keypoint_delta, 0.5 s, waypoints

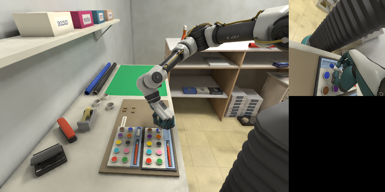R 74 469 481, -14 98 -14, 86 5 -51, 2, tips 18 34 106, 19 58 108, 6 45 63, -10 42 56, -22 42 51. Base. Camera 1374, -1 52 85, 100 1 0

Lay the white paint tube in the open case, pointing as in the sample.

R520518512515497463512497482t500504498i501495497m500500500r500500501l500500500 B499500501
